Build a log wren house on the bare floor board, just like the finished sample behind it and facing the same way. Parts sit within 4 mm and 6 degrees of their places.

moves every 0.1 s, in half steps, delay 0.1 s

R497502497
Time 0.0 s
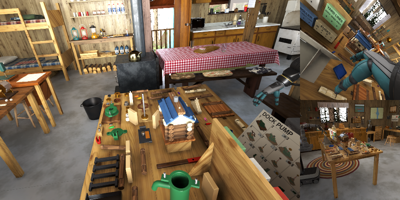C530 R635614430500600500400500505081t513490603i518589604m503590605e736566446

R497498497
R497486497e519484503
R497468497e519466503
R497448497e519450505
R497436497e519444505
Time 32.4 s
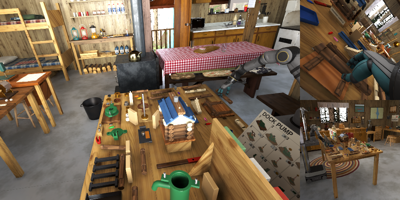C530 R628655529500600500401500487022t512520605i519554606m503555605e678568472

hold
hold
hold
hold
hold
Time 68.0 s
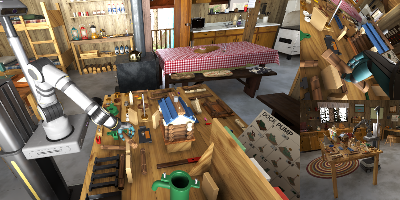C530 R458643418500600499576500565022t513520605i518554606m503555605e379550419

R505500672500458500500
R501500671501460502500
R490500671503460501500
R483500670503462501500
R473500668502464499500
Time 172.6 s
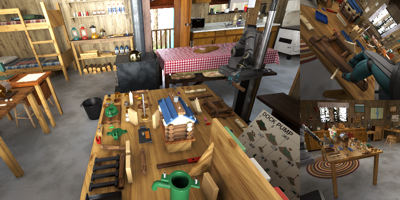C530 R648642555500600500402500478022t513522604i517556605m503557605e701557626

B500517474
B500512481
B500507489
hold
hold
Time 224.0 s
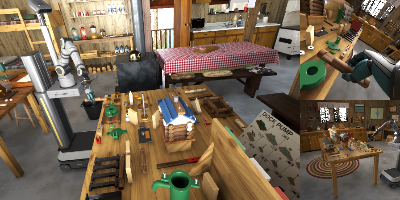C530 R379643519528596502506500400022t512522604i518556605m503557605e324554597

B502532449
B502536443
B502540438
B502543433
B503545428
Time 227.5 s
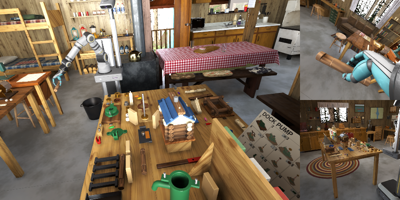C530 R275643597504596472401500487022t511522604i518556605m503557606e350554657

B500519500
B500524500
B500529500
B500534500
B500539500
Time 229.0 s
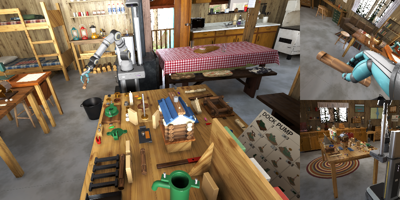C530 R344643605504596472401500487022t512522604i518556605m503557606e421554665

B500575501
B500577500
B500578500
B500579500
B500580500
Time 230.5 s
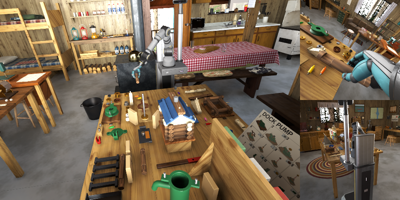C530 R465643620504596472401500487022t513522604i517557605m503556606e538554680

B500566501
B500563501
B500560500
B500556500
B500552500
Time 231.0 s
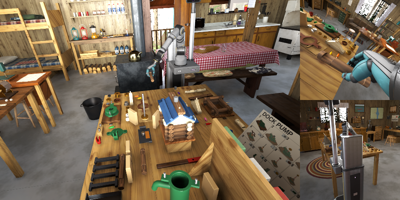C530 R494643623504596472401500487022t513522604i517557605m503556606e570554684

B500548500
B500545500
B500540500
B500535500
B500530500
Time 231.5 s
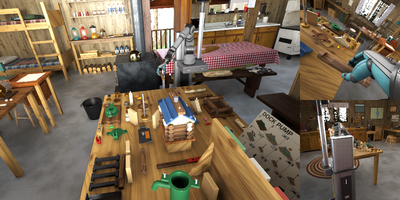C530 R517643626504596472401500487022t513522604i517557605m503556606e592554687

B500526500
B500521500
B500516500
B500511501
hold
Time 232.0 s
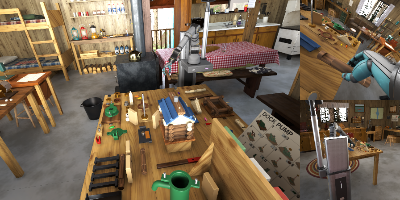C530 R529643627504596472401500487022t513522604i517557605m503556606e602554688

B500503498
Rt501514496i500490497 B500504493
B500509486
B500513479
B500518472
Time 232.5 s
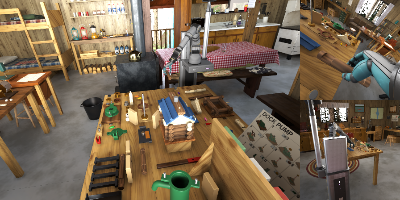C530 R529643630503596472401500489022t512522604i518556605m503556606e604554689

B501522465
B501527459
B501531452
B501535446
B502538440
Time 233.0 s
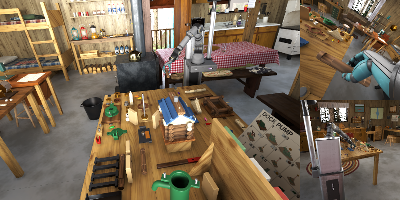C530 R528643644499596472400500503022t512522604i518556605m503556606e611554691

B503541435
B503545430
B503548426
B503550422
B504552418
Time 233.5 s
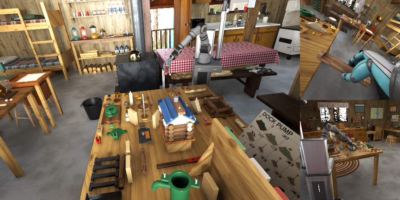C530 R530643667492596473404500527022t512522604i518556605m503556606e623554693

B504554415
B505556413
B505557412
B505557411
B504557410
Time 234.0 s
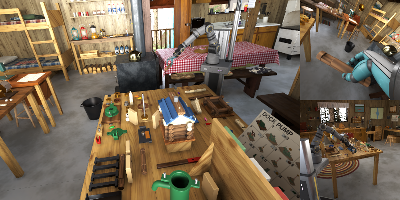C530 R542643694485596476417500555022t512522604i518556605m503556606e638554691

B505557410
B505558410
B505557411
B504555413
B504553416
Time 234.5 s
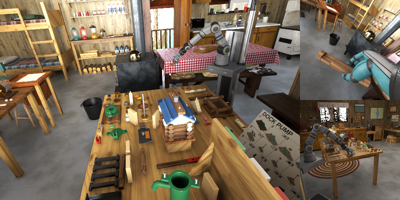C530 R563643719477596483441500580022t512522604i518556605m503556606e651554684

B504552419
B504550422
B503547426
B502544431
B502541436
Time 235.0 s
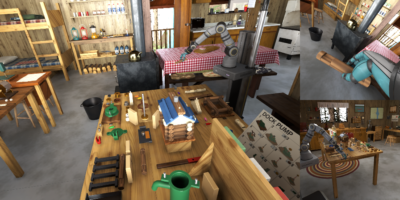C530 R583643731474596489462500593022t512522604i518556605m503556606e661554675

B502538441
B502534447
B502531453
B501526459
B500522465
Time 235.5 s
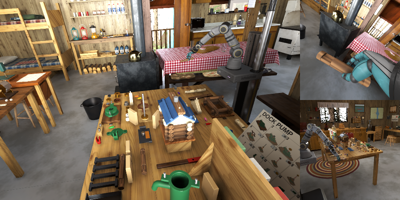C530 R601643737472596494481500598022t512522604i518556605m503556606e666554667

B500517472
B501513480
B501508487
B500504494
hold
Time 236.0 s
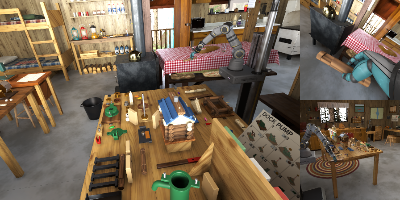C530 R608643739472596497489500599022t512522604i518556605m503556606e667554665

hold
hold
hold
Rm501494497 B500501500
B500504500
B500510500
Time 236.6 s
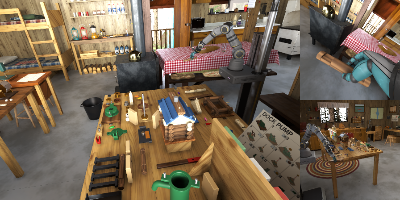C530 R608643738472596497489500599022t512522604i518556605m504556605e667554664

B501516500
B501521500
B501526500
B501532500
B502538500
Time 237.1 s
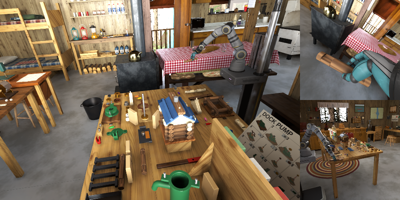C530 R609643729472596496489500599022t512522604i518556605m504556605e668554652

B502543500
B502547500
Rm500495498 B502551500
B503556500
B503560501
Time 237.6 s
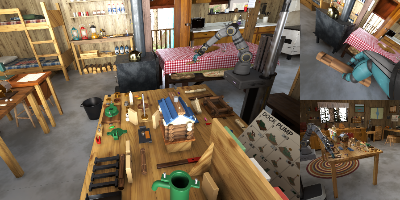C530 R611643705472596497489500599022t512522604i518556605m504556605e670554628

B503564501
B503567500
B503570500
B503572500
B503574500
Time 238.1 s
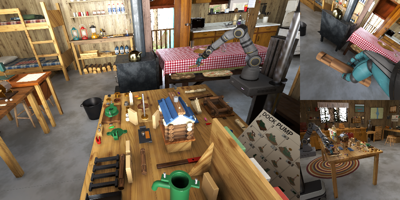C530 R613643668472596497489500599022t512522604i518556605m504556605e672554593

B503576500
B503578500
B503579501
B503579501
B504579500
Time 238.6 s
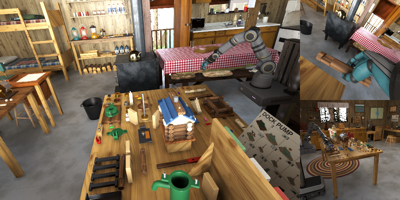C530 R615643632472596497488500599022t512522604i518556605m504556605e675554554

B504579500
B504579500
B503578500
Rt503515496m500496499 B503576500
B503574501
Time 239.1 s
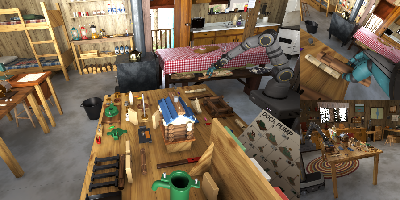C530 R618643588472596497488500599022t512522604i518556605m504556605e677554514

B503573501
B503570500
B503567500
B503562500
B502558500
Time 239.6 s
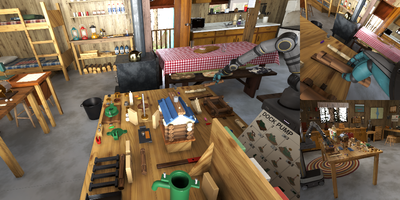C530 R620642556472596496488500599022t513522604i518556605m504556605e678554477

B502554500
B502551500
B502546500
B501541500
B501536501
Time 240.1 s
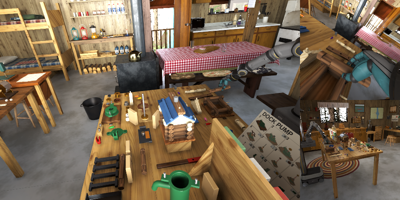C530 R622642530472596497488500599022t513522604i518556605m504556605e680554452

B501531500
B502525500
B501520500
B501514500
B500509500
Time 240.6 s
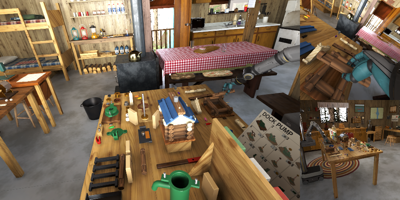C530 R623643516472596496488500599022t513522604i518556605m504556605e681554440

hold
hold
hold
R496516486500500504500
R496530476499500509500
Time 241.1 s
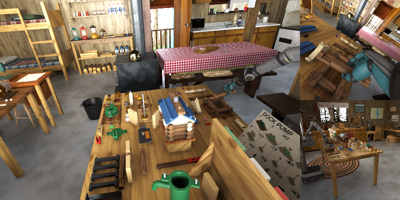C530 R623643515472596496488500599022t513522604i518556605m504556605e681554439

R494550466500500515500
R493562462499498518500
R494568466498498516500
R495566474498500512500
R497556482499500507500
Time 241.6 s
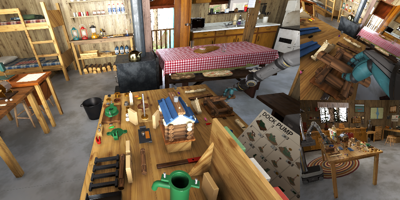C530 R622652510463593495487500599022t513522604i518556605m504556605e676557437

R497546488
R497530493
Rt501514496
hold
hold
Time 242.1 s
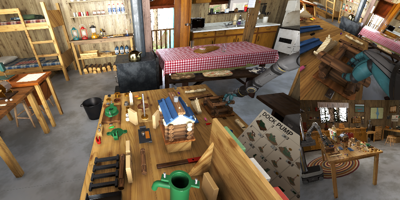C530 R622659508461592495487500599022t513522604i518556605m504556605e673560438

hold
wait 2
R497504493
hold
R497506493
R498504494
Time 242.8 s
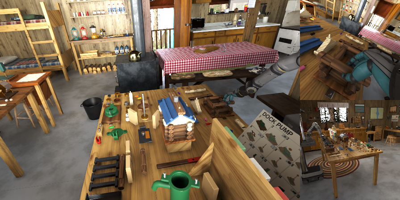C530 R621659508461592495487500599022t512522604i518556605m504556605e672560437

hold
hold
R498512496
R499520498501502502500
R500528500
R500528500
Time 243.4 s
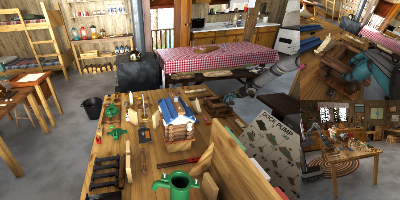C530 R621662508460591495488500599022t512522604i518556605m504556605e671562438

R500528500
R499524498
R497522499
R498518496
R497514497
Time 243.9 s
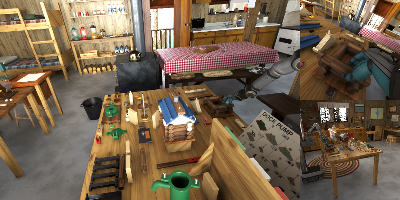C530 R622666509460591495488500599022t512522604i518556605m504556605e668564439

R498510496
hold
hold
hold
hold
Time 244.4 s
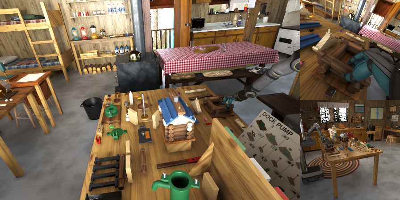C530 R622667509460591495488500599022t513522604i518556605m504556605e668565439

Rt501507499i499495499m500498500
Rt499500500i500499500m500499500
Rt500499500i500501500m500501500
Rt500499500i500502500m500502500
Rt500498500i500502500m500503500
Rt500497500i500503500m500503500
Rt500495500i500505500m500505500
Ri500504500
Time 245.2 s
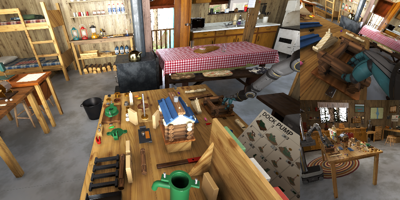C530 R622667508460591495488500599030t513518604i518561605m504561606e668565439

hold
hold
R498490496
R498470496
R494450485501492497500
R486438467503476492500
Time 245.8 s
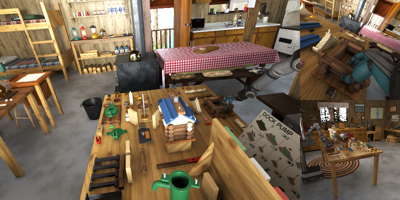C530 R622663508460591495488500599036t513515604i518564605m504563606e670562438

R477444445503456488500
R471460426504440483500
R465478411505428481500
R461490402506420478500
R458496396508416477500
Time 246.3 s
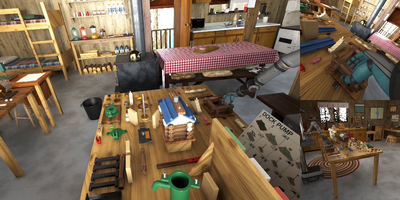C530 R618656497472595486457500590036t513515604i518564605m504563606e682554442

R458498394510414478500
R458496394512414482500
R457496392515414483500
R457494392516414487500
R457494392519414488500e528532582
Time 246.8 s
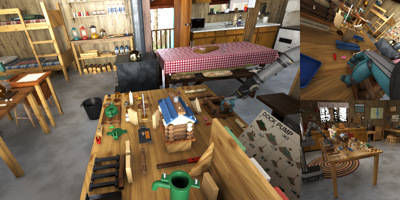C530 R611655477495599484415504552036t513515604i518564605m504563606e690555456

R459496398517418489500e517538575
R462498405515426489500e508540566
R467500416514434492500e500538552
R474500428512444493500
R481502445508458494500
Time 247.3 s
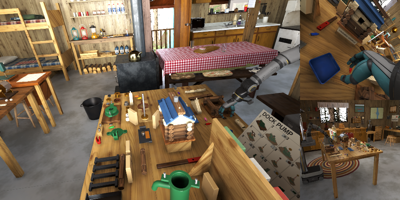C530 R604653459508600497400508504036t513515604i518564605m504563606e689562466

R488502466
hold
hold
hold
hold
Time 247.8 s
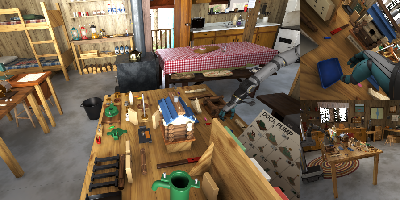C530 R603653454510599501401510490036t513515604i518564605m504563606e688564467

R497504497
hold
R497506497
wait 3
R497504497 B501501500
B506507501
B516519502
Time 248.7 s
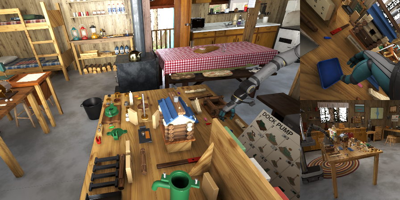C530 R602653454510599501401510490036t513515604i518564605m504563606e687564466

B527531503
B534538503
R494504496502500499500 B534538504
B530535505
R490512508 B523524500
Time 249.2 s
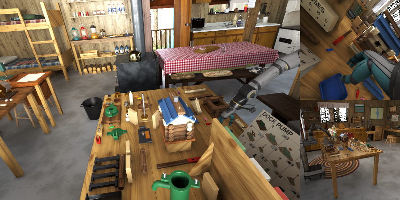C530 R590653434511599502401511488036t513515604i518564605m504563606e673565448

B512511499
hold
R503502503
hold
hold
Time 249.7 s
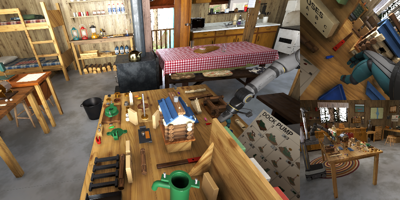C530 R586653430510599502401510489036t513515604i518564605m504563606e671564444

hold
hold
R500508474
R501514450
R505520420
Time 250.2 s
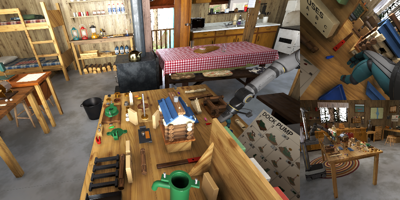C530 R587653429510599502401510489036t513515604i518564605m504563606e670563442

R507526397
R508530375500498500500
R509532357e472472414
R510534353e472478408
R511536356
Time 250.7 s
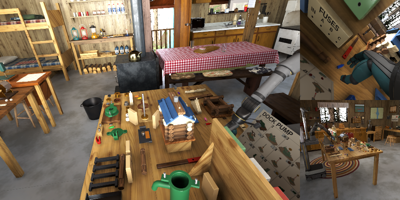C530 R588659404511599502401511488036t513515604i518564605m504563606e663559427

R507536371
R505534389
R501528415
R501524436
R498516460
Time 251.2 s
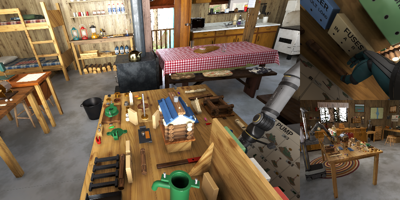C530 R590664384511599502401511488036t513515604i518564605m504563606e656560413

hold
hold
hold
hold
R492524492
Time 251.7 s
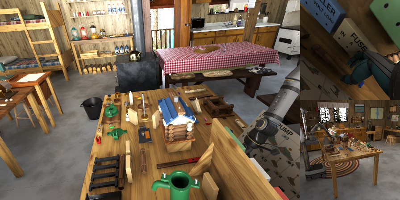C530 R590665381510599502401511488036t513515604i518564605m504563606e656560411

R486544487497498499500
R481566482
R480574483
R483570485
R485558489
